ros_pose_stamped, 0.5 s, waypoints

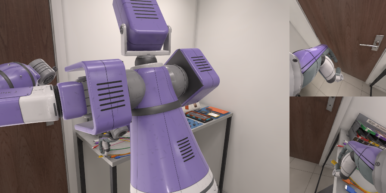R 393 -20 857, 8 14 -99, 98 -20 5, 9, tips 18 30 106, 18 64 107, 6 43 74, -10 40 66. L 420 262 1132, 24 -25 -94, -71 -71 0, 12, tips 18 -28 106, 18 -66 108, 6 -44 74, -10 -40 66. Base. Camera -469 435 1428, 74 -62 -27, -64 -77 1
right_pose: {position: {x: 0.3929, y: -0.0199, z: 0.8565}, orientation: {x: -0.771, y: -0.631, z: -0.077, w: 0.031}}
right_gripper: {position: 0.0089}
right_thumb: {thumb_x: 0.0177, thumb_y: 0.0298, thumb_z: 0.1060}
right_index: {index_x: 0.0180, index_y: 0.0639, index_z: 0.1072}
right_middle: {middle_x: 0.0062, middle_y: 0.0433, middle_z: 0.0739}
right_ring: {ring_x: -0.0100, ring_y: 0.0401, ring_z: 0.0663}
left_pose: {position: {x: 0.4197, y: 0.2615, z: 1.1323}, orientation: {x: 0.909, y: -0.377, z: 0.161, w: 0.068}}
left_gripper: {position: 0.0121}
left_thumb: {thumb_x: 0.0177, thumb_y: -0.0277, thumb_z: 0.1060}
left_index: {index_x: 0.0175, index_y: -0.0659, index_z: 0.1081}
left_middle: {middle_x: 0.0064, middle_y: -0.0436, middle_z: 0.0739}
left_ring: {ring_x: -0.0101, ring_y: -0.0399, ring_z: 0.0657}
base: {forward: 0.0000, left: 0.0000, turn_left: 0.000}

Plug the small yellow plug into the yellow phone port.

right_pose: {position: {x: 0.3917, y: -0.0147, z: 0.8373}, orientation: {x: -0.777, y: -0.627, z: -0.048, w: -0.020}}
right_gripper: {position: 0.0090}
right_thumb: {thumb_x: 0.0177, thumb_y: 0.0296, thumb_z: 0.1061}
right_index: {index_x: 0.0179, index_y: 0.0636, index_z: 0.1073}
right_middle: {middle_x: 0.0062, middle_y: 0.0432, middle_z: 0.0732}
right_ring: {ring_x: -0.0100, ring_y: 0.0401, ring_z: 0.0664}
left_pose: {position: {x: 0.4197, y: 0.2615, z: 1.1323}, orientation: {x: 0.909, y: -0.378, z: 0.161, w: 0.069}}
left_gripper: {position: 0.0125}
left_thumb: {thumb_x: 0.0178, thumb_y: -0.0273, thumb_z: 0.1067}
left_index: {index_x: 0.0175, index_y: -0.0661, index_z: 0.1074}
left_middle: {middle_x: 0.0064, middle_y: -0.0438, middle_z: 0.0741}
left_ring: {ring_x: -0.0101, ring_y: -0.0399, ring_z: 0.0658}
base: {forward: 0.0000, left: -0.0001, turn_left: 0.000}
